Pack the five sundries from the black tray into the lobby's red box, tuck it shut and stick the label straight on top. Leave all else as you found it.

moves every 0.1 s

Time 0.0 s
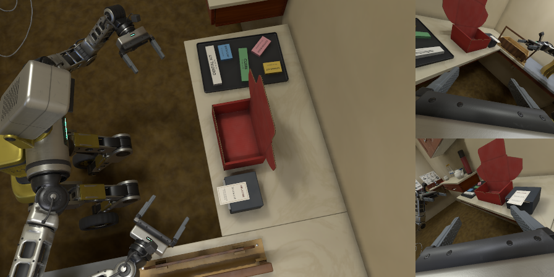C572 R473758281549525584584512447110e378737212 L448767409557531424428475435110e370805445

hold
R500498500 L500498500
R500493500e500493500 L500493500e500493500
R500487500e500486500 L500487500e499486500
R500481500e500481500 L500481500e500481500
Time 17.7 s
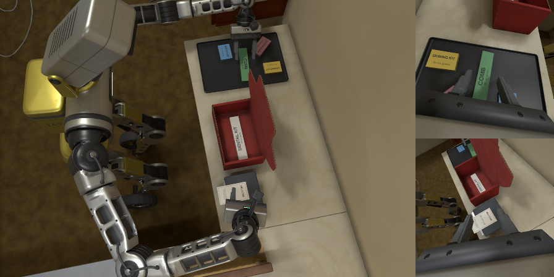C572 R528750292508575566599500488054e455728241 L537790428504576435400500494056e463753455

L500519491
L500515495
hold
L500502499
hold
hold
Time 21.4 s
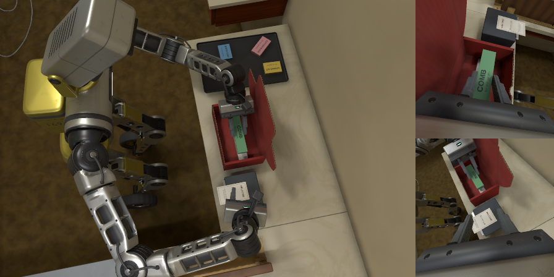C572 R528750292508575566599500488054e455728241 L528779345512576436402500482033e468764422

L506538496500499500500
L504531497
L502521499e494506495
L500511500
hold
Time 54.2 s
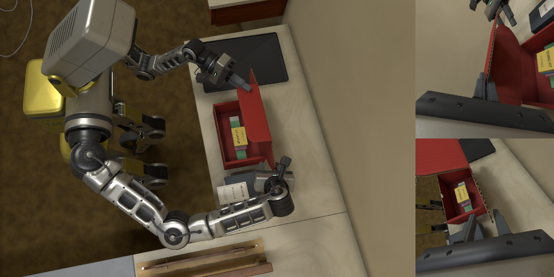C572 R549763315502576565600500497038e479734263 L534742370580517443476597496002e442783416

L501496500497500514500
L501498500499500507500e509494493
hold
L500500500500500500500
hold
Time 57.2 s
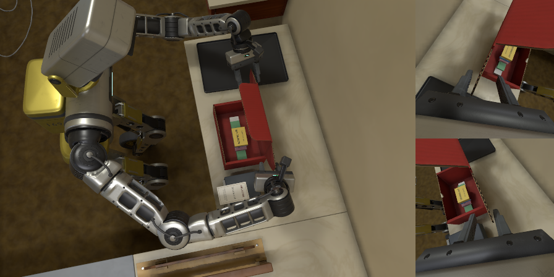C572 R549763315502576565600500497038e479734263 L537761386523581446408500462054e469756440

hold
hold
L502500501
R500500500500500500462 L505500501500501499460
L504500500500501499460
L501500500500500500460
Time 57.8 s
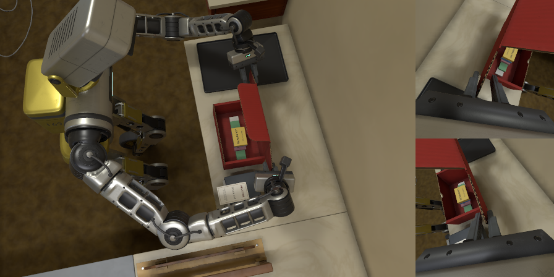C572 R549763315502576565600500497014e479734263 L538761386523581445407501462027e469756440

L500500500500500500486
hold
hold
R500500500500501500500 L500499500501499500500
R499500500500505500500 L499499500500495500500
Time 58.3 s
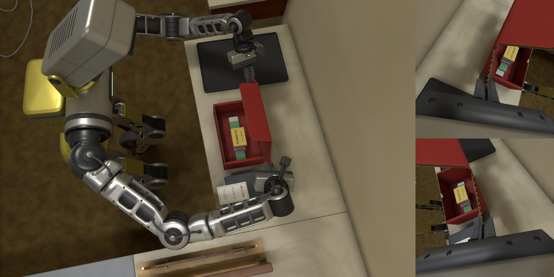C572 R549763315503576565600500497002e479734263 L538761386523581445407501462002e470756440

R497500500500510499500 L498500499500491500500
R495500500500516499500 L496500498500486500500
R492500500500520500500 L495500497500481500500
R491500501499523500500 L495500497500478500500e492512495
R491501502499524500500 L496500497500477500500e493512492
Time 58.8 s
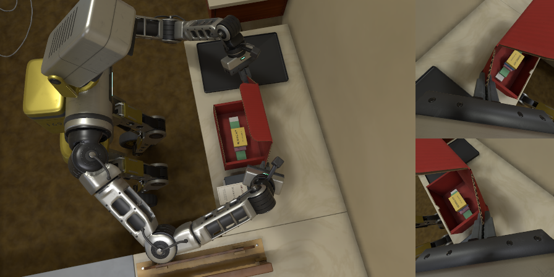C572 R546763316523576561594499466002e469736253 L536761385538580454422501438002e466761440

R491501503499524500500e482492482 L496500497500477500500
R491501504500524501500e486493486 L496500496500477501500e499503496
R491501504499524501500 L496500496500476501500e503496502
R492501505499523501500 L497500496500476500500e506491505
R493500506500519500500 L497500495500477500500e509488503
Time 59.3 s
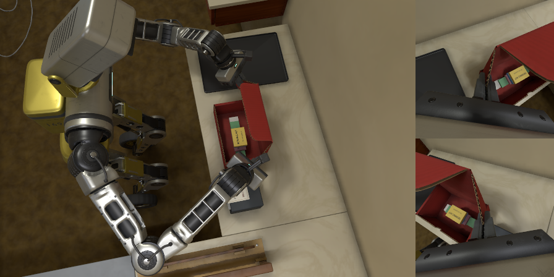C572 R541763319545576548574499432002e462734247 L534761383553580471452500412002e466762439

R493500507500513500530 L498499495500477501500e512485500
R491501511499506501500 L498500495500476501500e514483496
R489501516 L498500494500477501500e515483493
R490500516 L499500493500477500500e515482490
R493500513 L499500492500478500500e516481487
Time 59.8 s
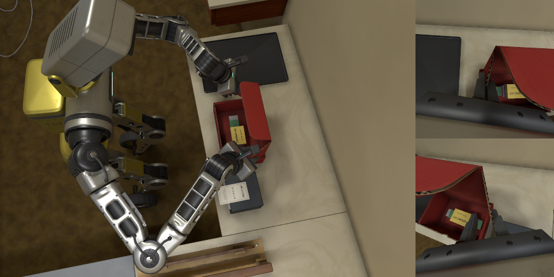C572 R536763325551576539561499421032e464734248 L533761380560580500499500400002e473753436

R495500511 L499500492500480499500e514483487
R496501509 L499501493499483498500e510487488
R496503506501500498500 L497502494500487494500e506491493
R493505504501500496500 L494503494501491489500e503494499
R491508502501499495500 L491506495502495486500e501495506
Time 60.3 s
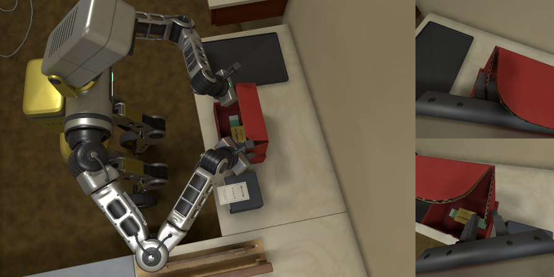C572 R534764329553575539561498421032e463736249 L532762377563575518527499404002e478747432

R491509500502499494500 L490507496503499484500e502490510
R492510499502499494500 L490508497503502483500e507476511
R493511498501500494500 L491508497504503484500e511465510
R494511498501500495500 L492508498504503486500e513459499
R494509497501499497500 L493508498504503487500e512460492
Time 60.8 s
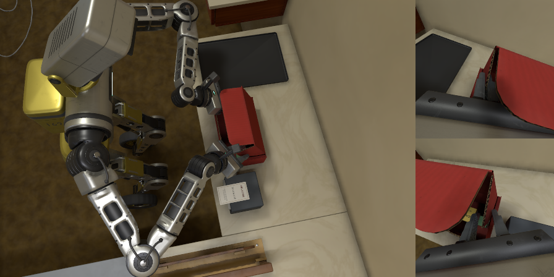C572 R529769328562567541561493421032e457737245 L527766376584549521527495404002e482733436

R493505493499494501500 L495508499503502489500e510465486
R491501488497488506500 L496507499503501490500e508473481
R490498484497485509500 L496508500503501490500e506479477
R490496483497483510500 L496508499504501489500e505482474
R494493481497482508500 L496508500504500489500e504486468
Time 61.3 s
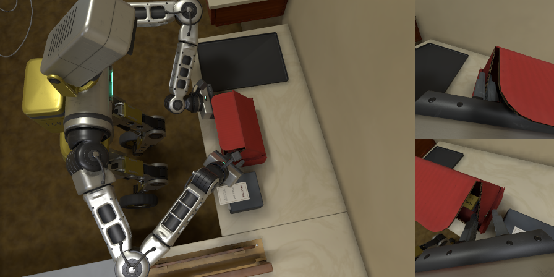C572 R524770322544574550577497436032e452730240 L524770375594529520522496403002e486718426

R499488479497480505500e498496497 L497509501503499489500e502491468
R503484481497479504500e506498502 L497508500502500489500e501497471
R504482486498478504500 L497507500502501489500e500500474
R502481500500481505500e520502511 L498505500501501492500e500501480
R498481516501484508540e528502517 L499503500501500496500e498501488
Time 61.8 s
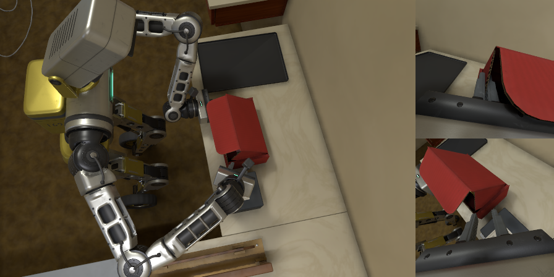C572 R525762314517579559595504469032e457729242 L523773375598509520521496402002e486716411

R498484533502484511540e539503527 L500501500500500498500e498500494
R500491546502482513540
R502496553502482513540
R502500554502483513538
R500504551502484512500
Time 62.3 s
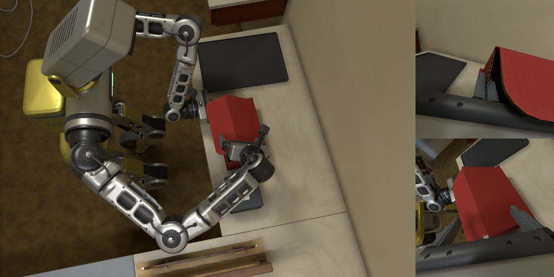C572 R525757338478576562596527501110e480732264 L523774375598507520521496402002e486716409

R499506545502485510500
R496511528501490507500
R495514511
R496511502
R499504500500500500500
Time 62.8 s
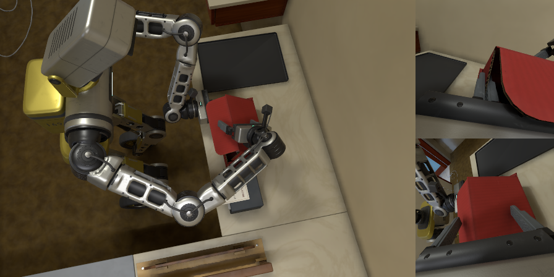C572 R523762351461571558591537516110e487735278 L523774375598507520521497402002e486716409

hold
hold
L500500500499500499528
hold
hold
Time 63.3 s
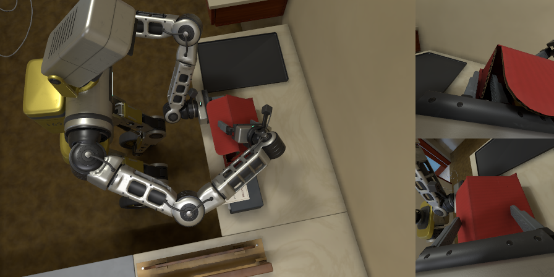C572 R524762351461571558591537516110e487735278 L523774375598507520521496402026e486716409

hold
R500500501 L497500500500500501500
R501500501 L484500500501501504500
R502501502500499501500 L471499500501502507500
R502500502 L466497502500502510500
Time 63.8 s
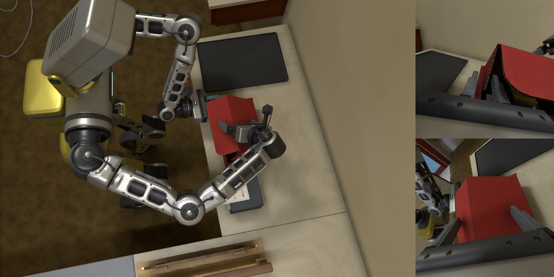C572 R524762352460571558591538517110e488735279 L516774375597512519519498402030e486715410

R502500501e501498502 L469494507499499514500e500483507
R502500500e500499500 L488489517496494519500e499463518
R501500500500500499491 L507484526493489523500e495455540
R502502501501500497500 L515481530492486525500
R503504501501500494491 L514481528492486524500
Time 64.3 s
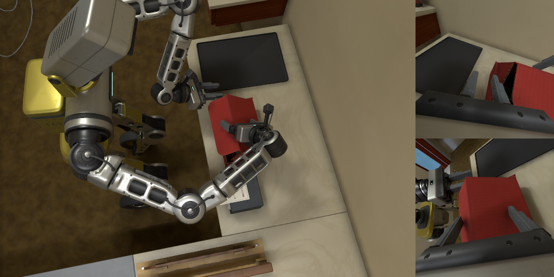C572 R525762352461571558592536517101e488734279 L512767386583548528533499406030e484699426

R503504500501500493500 L511484522493489520500
R503505500501500494492 L508487516494492515500
R504505500501500494500 L505493509497496508500
R504505500501500494493 L502498503
R504504500501500495500
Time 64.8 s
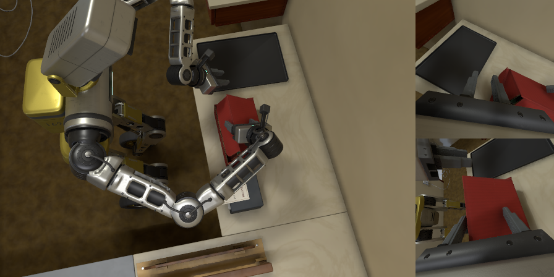C572 R526764353469574560595525518078e487735277 L515762393566568532544500410030e479693440

R503504500501501496491
R503503500
R501503500
hold
hold
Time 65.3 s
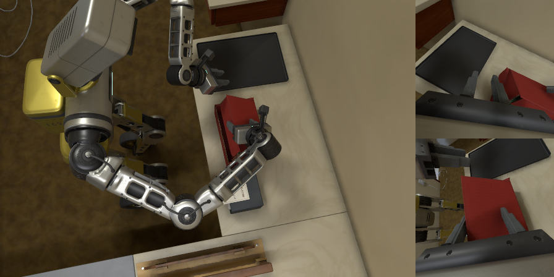C572 R527765353472574561596521518070e486736276 L515761393566568533544500410030e479693440

R498506500500499495500
R496510499501498489500
R495513498503498486500
R495514498503499486503
R495514498502500489500
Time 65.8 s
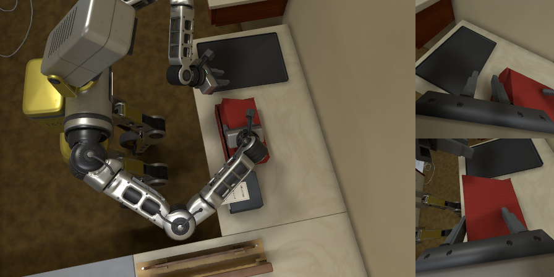C572 R525769352485576563598502520073e481739269 L515762393566568533544500410030e479693440

R495513498501500494504
R494512498500500497500
R494512498499500500503
R494511498498499505500
R495508499497499509503
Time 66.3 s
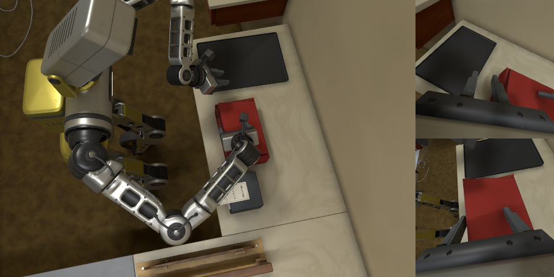C572 R523774351488576564598498521084e478741266 L515762393566568533544500410030e479693440

R495506500497500510500
R496506500498500509500
R497506500498500508500
R498506500498500506500
hold
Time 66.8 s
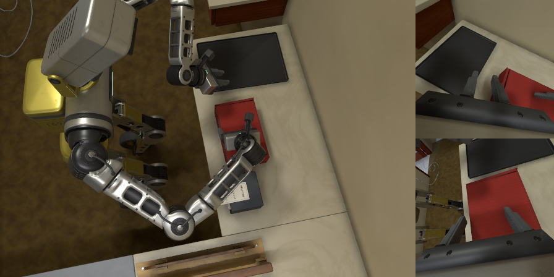C572 R522775351480576562598509520084e480741269 L515762393566568533544500410030e479693440

R498501500
R498489500499499502500
R499475500
R500463500500500501500
R500460500
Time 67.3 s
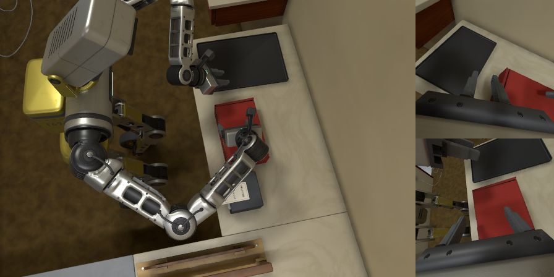C572 R522764351479576561597511520084e482737269 L515762393566568533544500410030e479693440

R500464500
R500471501
R500484500
hold
R500500500
hold
